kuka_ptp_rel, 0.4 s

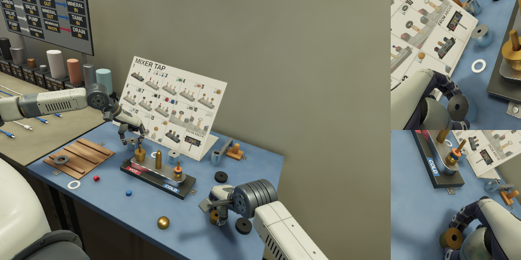R joints 48 71 -58 121 70 -53 8, 474 -244 22, 0 0 -100, 76 65 0, 30, tips 15 23 124, 24 68 125, 6 69 125, -10 40 65, -21 39 59. L joints 64 46 -64 94 70 -60 3, 614 174 36, 0 0 -100, -76 64 0, 39, tips 15 -19 124, 23 -74 126, 6 -73 125, -10 -40 64, -21 -39 57. Torso joints 641. Base. Camera 38 -308 576, 79 31 -53, 43 -89 12

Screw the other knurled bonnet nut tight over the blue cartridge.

R: PTP_REL {A1 4.81, A2 -3.40, A3 2.04, A4 0.86, A5 1.42, A6 -7.00, A7 2.99}
R: GRIP(15.1)
R: SET_thumb({thumb_x 0.0, thumb_y -1.3, thumb_z 0.0})
R: SET_index({index_x 0.1, index_y 0.1, index_z -0.2})
R: SET_ring({ring_x 0.1, ring_y -0.1, ring_z -2.4})
R: SET_little({little_x 0.7, little_y 0.1, little_z -1.8})
L: PTP_REL {A1 -0.01, A2 -0.01, A3 0.00, A4 -0.07, A5 0.04, A6 0.02, A7 -0.07}
L: GRIP(23.8)
L: SET_index({index_x 0.6, index_y 1.6, index_z 0.0})
L: SET_middle({middle_x 0.0, middle_y 1.5, middle_z -0.4})
L: SET_ring({ring_x 0.1, ring_y 0.2, ring_z -4.4})
L: SET_little({little_x 0.5, little_y 0.0, little_z -1.7})
